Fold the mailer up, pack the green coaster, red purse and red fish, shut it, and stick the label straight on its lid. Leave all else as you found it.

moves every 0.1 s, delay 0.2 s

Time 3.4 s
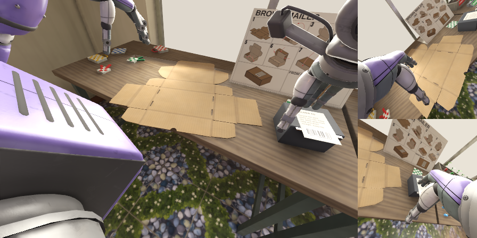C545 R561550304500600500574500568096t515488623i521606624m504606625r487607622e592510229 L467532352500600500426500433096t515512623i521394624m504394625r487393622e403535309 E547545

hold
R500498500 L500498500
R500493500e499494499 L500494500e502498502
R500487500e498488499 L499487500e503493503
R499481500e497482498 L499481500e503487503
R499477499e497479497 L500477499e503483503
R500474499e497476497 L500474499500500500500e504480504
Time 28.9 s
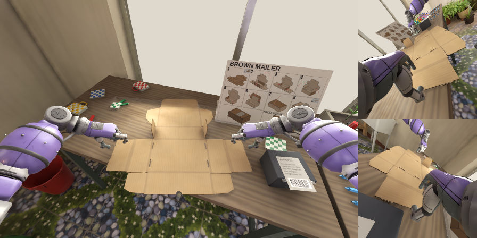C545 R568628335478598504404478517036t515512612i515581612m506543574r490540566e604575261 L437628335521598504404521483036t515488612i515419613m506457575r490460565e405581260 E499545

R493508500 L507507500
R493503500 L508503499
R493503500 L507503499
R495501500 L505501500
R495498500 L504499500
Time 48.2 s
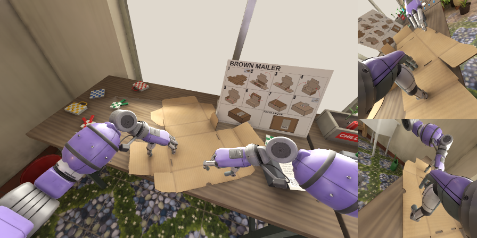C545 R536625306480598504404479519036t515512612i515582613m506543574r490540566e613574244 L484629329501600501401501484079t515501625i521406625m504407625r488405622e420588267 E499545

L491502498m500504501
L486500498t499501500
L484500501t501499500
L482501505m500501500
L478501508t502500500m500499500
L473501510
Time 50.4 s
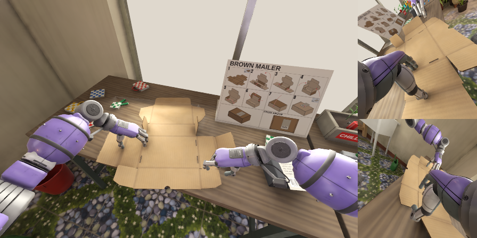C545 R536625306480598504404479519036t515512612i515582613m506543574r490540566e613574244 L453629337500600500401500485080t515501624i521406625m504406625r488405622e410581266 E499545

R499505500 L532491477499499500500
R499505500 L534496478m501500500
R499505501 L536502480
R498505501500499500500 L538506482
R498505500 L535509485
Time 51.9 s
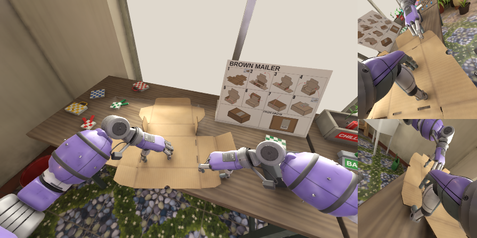C545 R532632307481598504404480518038t515510611i515582613m506543574r490540566e609579246 L480630323501600501401501483079t514502624i521407625m505408624r488405622e415588262 E499545

R495495501t500503500 Lm498495502
R495491501t501504500 Lt501496500m498494502
R494487501t501506499 Li499500500
R493485501 Lt501495501i499501500m497493502
R491484502t502507497 Lm497493502
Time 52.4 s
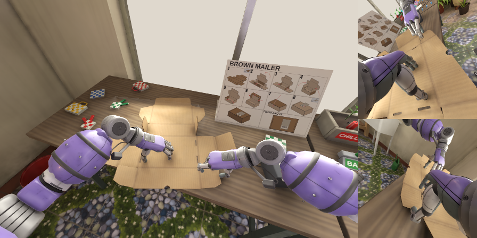C545 R531629307480598504404480517040t514508613i515582613m506543574r490540566e609578247 L480630323501600501401501484080t515502624i522405625m505408624r488405622e414588261 E499545

R489483502t502508497 Lm497492502
R486483501t501509497 Lt502495501
R482485501t501508497 Lt502494501m497491502
R479487501500500503500t501508497
R477490501500500504500t500504500i500498498 Lm497491502
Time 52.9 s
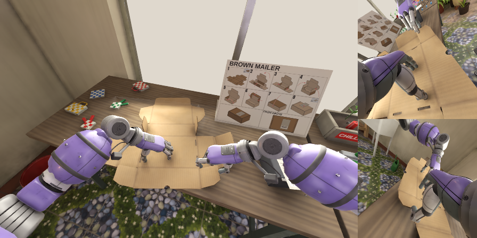C545 R528620307481598504403480517037t515511612i515582613m506543574r490540566e609576250 L480630323501600501401501484080t515502624i521406625m504408625r488405622e414588262 E499545

R476494500500500505500t500504501i501495499m500500499r500500499 Lm497490502
R476498500500500506500t500504501i501493498m500500497r500500497
R476503501500500507500t501505501 Lt502495500
R476507501501500508500t501503500i500495498m500500497r500500497
R477511501501500508500t501501500i500497498m500500497r500501497 Lm496490501
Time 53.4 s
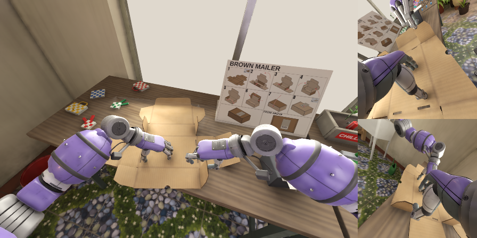C545 R517614307475597505405474517026t515519608i516576611m506543572r490540564e605580253 L480630323501600501401501484079t515500625i521406625m504407625r488405622e415588262 E499545

R478516501501500508500t501502499i501494496m500500497
R481519501501500509500t501505497i501493496m500500497r500501498 Lt503495501
R486521501501500509500t501504497i501497498m500501498
R491522501502500509500t501503498i500498500m500501500r500500501
R495521501502500507500t501502499i500498500r500500501
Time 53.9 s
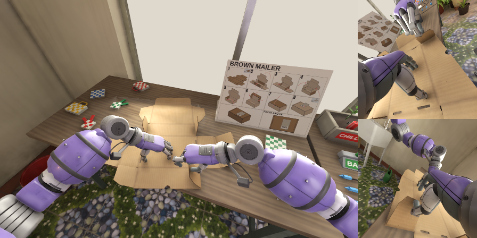C545 R506620307461592507410461517015t516526606i517567606m506543568r490542560e598588250 L480630323501600501401501484080t515501624i521406625m504405625r488405622e415588261 E499545

R498518501t500503500i500497500r500499500 Lt502495501
R499514501t500498502i500502502m500499502r500499502 Lm498493501
R499509501t500496502m500500506r500499505
Rt500495502i500502501 Lm498494501
Rt500495502m500500504r500500503
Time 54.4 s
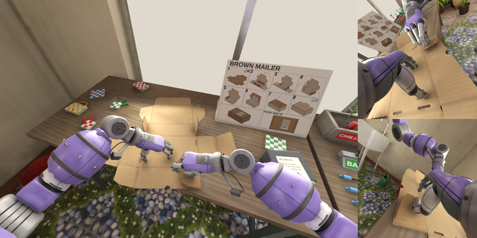C545 R503629306454588509413453516011t517529605i517567607m506544569r490541562e595592247 L480630323501600501401501484080t515501624i521406625m503404625r488405622e415588261 E499545

Rt500495502 Lt501495501
Rt500495502 Lm499495501
Rt500494501
Rt500494501 L498512500m499496501
R501506501 L498504499
Rt500494502 L494493497499500499500t500495500i500505500m500502501r500503500
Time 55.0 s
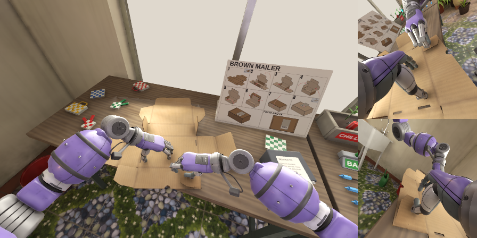C545 R503629307455589509413454516013t517528606i518568608m506544574r490540566e595592247 L480630323501600501401501484080t515500625i521406625m503404625r488405622e415588261 E499545

R502507501t500493502 L481478490500500494500t500493499i500510500m501510500r500509500
Rt499493502 L467466483501500490500t499492499i500511500m501510499r500512500
Rt498492502 L458468478502500488500t499497499i500505500m501510499r500505500
L454476478502500487500t500497500i500503500m500505500r500504500
Rt498491501 L450487479502500486500m500505500
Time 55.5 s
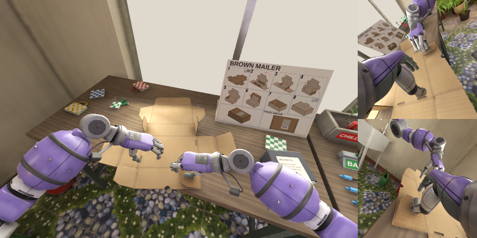C545 R503628307455589509413454516013t518528606i518568608m506544574r490540566e595592247 L468618316513599502402513484060t515490624i521417625m504413625r488415622e402584251 E499545

L451498481501500487500t500492500i500505500m500501500
Rt497491501 L461513486501500487500t499500500i500501500m500501500
R502507500 L475523491502500487500t500501500m500501500
Rt497491502 L489525497502500487500
L500519500502500490500m500501500
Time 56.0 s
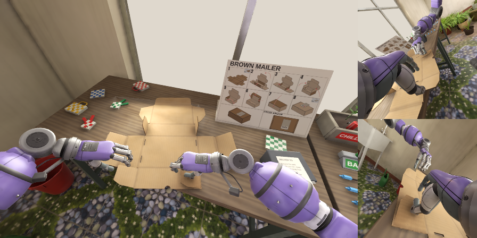C545 R503628307455589509413454516014t518527606i518568608m506544574r490540566e595592247 L448619307537593506409538484054t515487624i521419625m504417625r488417622e393580233 E499545

Rt497491501 L509509501501500494500
L513498501
Rt497491500 L513490501
L512487501
Rt499491501 L512486500499500502500
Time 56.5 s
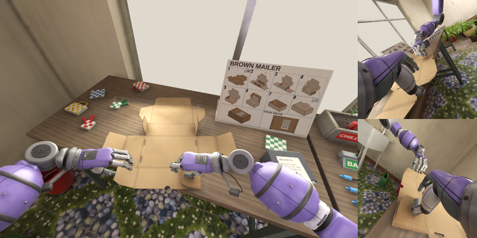C545 R503629306455589509413454516015t517526605i518568608m506544574r490540566e595592247 L452621307546588508413547485055t515489624i521419625m504418625r488417622e396584232 E499545

Rt499492501 L514487500499500504500
L516487501499500505500t500499500
Rt499492501 L518489501499500505500r500503500
Rt500492501 L519491501499500504500t500494500i500503500m500502500r500507500
L520493500499500504500t501487499i500507500m500504500r500506500
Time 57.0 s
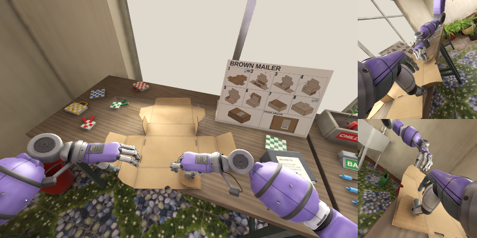C545 R503629307455589509413454516015t517526605i518568608m506544574r490540566e595592247 L459615307540591507410541484056t515489624i521419625m504418625r488418622e395582234 E499545

L522496500500500503500t501477497i500512499m500506499
Rt501492501 L524499500500500502500t501480497m500505499
Rt502491501 L525503500500500500500t501485497i500507499m500504499
L523508500500500498500t501492498i500506499m500506499r500501500
Rt503491501 L520513499501500495500t499513503i500496501m500503501r500504500
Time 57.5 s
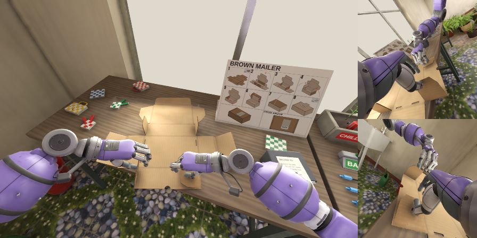C545 R503629307455589509413454516015t518526605i518568608m506544574r490540566e595592247 L471613306536593506408536484024t516467622i521431624m504424624r488424622e398584238 E499545

L517518499501500494500t499513503i500497501
L512522499501500493500t499508502m500498501r500505500
L506521500501500494500t500494499i500504500m500500499r500505500
L502518500t501482496i500509498m500503499
L501514500t502474491i500514496m500507498
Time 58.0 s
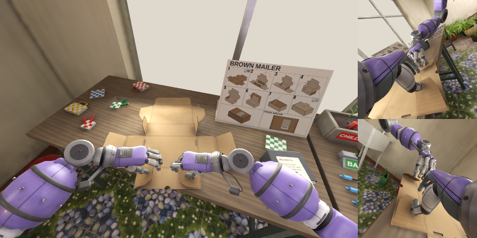C545 R503628307455589509413454516017t519524605i518568608m506544574r490540566e595592247 L478622306545589507412546485030t515474624i521431625m504427625r488430622e405591236 E499545

L501508500t502477491i500513496m500508498
Lt499515504i500493502m500501501
L500500500t498523507m500499502
Lt499522507
Lt499512503
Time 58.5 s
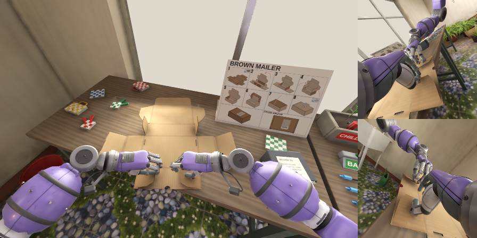C545 R503628307455589509412454515017t519524605i518568608m506544574r490540566e595592247 L479626306546589507413546485017t515466622i521435624m504432625r488432622e406592235 E499545

L500501500500500500500t500511502
Lt500511502
Lt500511501
Lt500511501
Lt499512501
Lt499511502
hold
Lt500511502
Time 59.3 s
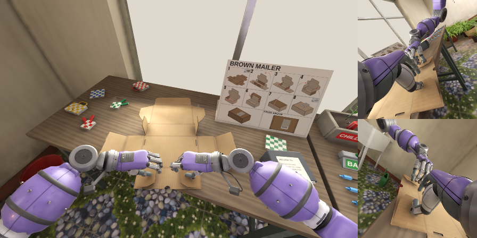C545 R503629307455589509412454515017t519524605i518568608m506544574r490540566e595592247 L479625306546588508413547485026t515473624i521432625m504432625r488432622e406592235 E499545

hold
hold
hold
hold
Lt499512502
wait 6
Lt499513501
hold
hold
hold
R498492497498500496500 L500493505499500504500
R495477496497501490500 L500481511499500508500t499516501i500497500m500497500r500497500
R493464495497504487500t500499500 L500466519499500509500t500517499i500491500m500491500r500491500
R495464491497507486500t497507500 L501460525498500509500t501514498i500487500m500487500r500489500
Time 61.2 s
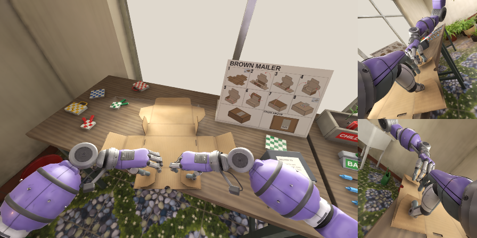C545 R502624306462592507409461517023t520517606i518568608m506544574r490540566e596589250 L479621308541591507410542485038t514485626i521432625m504432625r488431622e404590239 E499545

R497478489497509489500t497508500 L504469535498500509500t501502499r500490500
R496493488498509492500 L506483545498500509500t500495500r500494500
R494502487498509494500t499503500 L508497549499500509500t500493500m500498500
R492504485498509495500t499499500i499502500 L509507551499500509500
R487512482498512495500 L509517548499500509500t500498500
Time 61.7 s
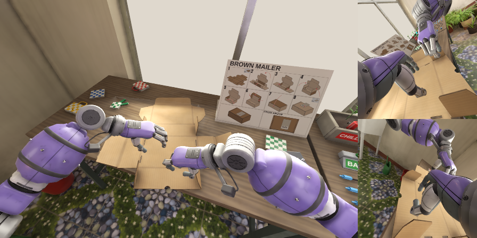C545 R501615300481598507407480532015t518525606i518568608m506544574r490540566e594589254 L480609328525597504405525484057t515491624i521419625m504419625r488418622e411584262 E499545

R481520481498516496500t499497500i499504500 L509524543499500510500
R477523487499519498500t500497500i500504500 L507532528499500510500t500499500
R477520495500520499500i500502500 L505535514499500509500
R478516501501520500500t500496500i500504500 L503530505500500509500
R480512505502519502500i500502500 L502522502500500509500
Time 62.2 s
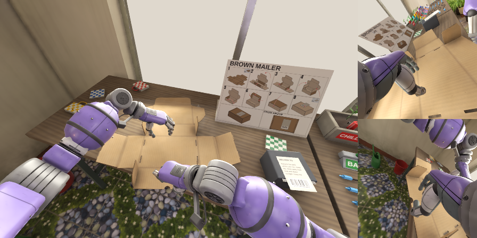C545 R491624293489599508420486559021t517522606i517573608m506544574r490540566e580601244 L484622346508600500402508484055t515488624i521419625m504418625r488418622e426580278 E499545

R483510507502519502500t499495501i499505500 L502516500
R487508508503519501500t499498500i499502500 L501512500
R490505507503520501500t499495503i499505503 L500511499
R494504506503520502500t500498500i500502500 L499511499500500501500
R499504506504520502500t499495504i499504504e479505480 L499512499
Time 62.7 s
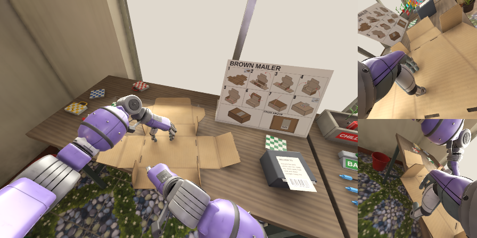C545 R483629297490598515446482582029t516517607i516578609m506544574r490540566e563608233 L484630347500600500401500484055t516489624i521419625m504419625r488418622e430581280 E499545

R502503506504519501500
R503503505503519500500 Li500499501
R503503504503518500500 Lt499498500m500498501
R502503502502512500500 Li501498501
Lt499497501
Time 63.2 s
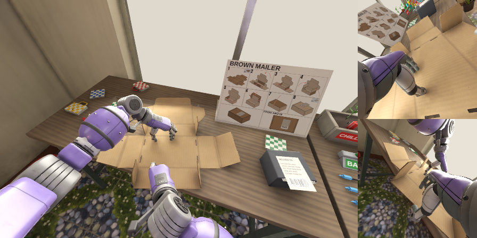C545 R484630299495597524478476595036t515512611i515582613m506544574r490540566e552610223 L485629347500600500401500484055t516490624i521419625m504419625r488418622e430581280 E499545

Lm500498501
Lt498497501i500497501
hold
Lt498497500
R500500502
Lt497497499
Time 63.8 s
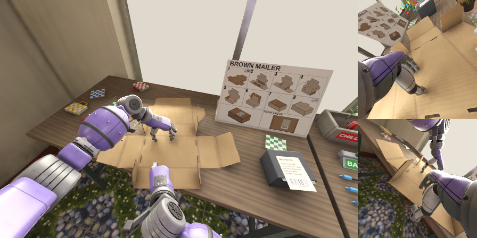C545 R484631299496597525482475595036t515512611i515582613m506544574r490540566e550610222 L484629347500600500401500484055t516489625i521419626m504418625r488418622e430580280 E499545

R500501502
R500501502 Li500496500
hold
Lm499498500
R500504502501500501500 L499513499499500501500i500496500
R500510503505500501500 L499514498
R501511506506500501500 L499515498
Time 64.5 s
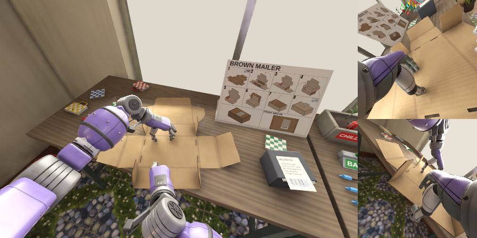C545 R484631300495597525482475595036t515512611i515582613m506544574r490540566e550610222 L484629347501600500401501484055t515488624i521419626m504418625r488418622e430581280 E499545

R500507511 L499516498m500498501
R500501513500500500500 L499517498
R500497511498500500500 Lt498497501i500496500
R500493508496500499500
R500490507493500499500 Li500495500
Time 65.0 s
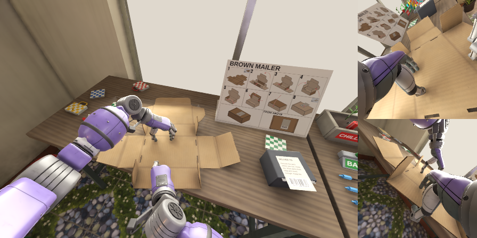C545 R484634304495595530483470594037t515511611i515582613m506544574r490540566e551610224 L484629347501600500401501483055t515488624i521419625m504418625r488418622e430581280 E499545

R500489510491500498500t500501500e492499522
R500487513489500498500e494498533
R499486516488500498500t499500503i500502503e494495540 Lm501498501
R499487517488500498500t499500503e494493541 Lt498497500
R499488520487500497500t498499506i500504506e491491540
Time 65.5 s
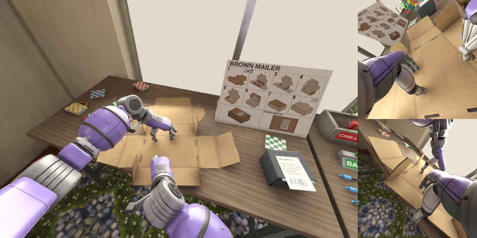C545 R484629307497599516482484597038t516510612i515582613m506544574r490540566e548609236 L484629347500600501401500483055t515488625i521418625m504418625r488418622e430580281 E499545

R500492520486500497500t499502504e485491534
R500495521485500498500t498504505i500504506e485489533
R500500520485499498500t499507505e491487534
R500504520486500497500t499510505i500501505e496485535 Li500497501
R500508519487500497500t495515505i500502503e499485532 Lm500499501
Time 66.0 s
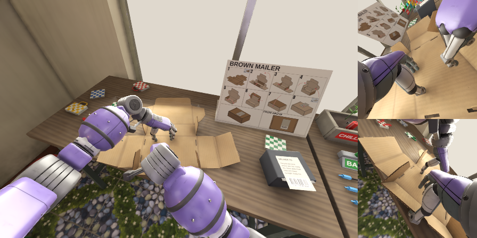C545 R483624314501600492482508598053t515498619i515589622m506544574r490540566e542604255 L484630348500600501401500483055t515488625i521418625m504418625r488418622e430581281 E499545

R499510514488498498500t496512503i501504502e502487527
R498508506489495498500t499507502i500505500e503488523 Lm500499501
R498509501492495498500t503503501i500503500e505491516 Li501496500
R499511502496497499500t505501501e506495509 Lt498497499
R500513501t506500501i501502500e505498503
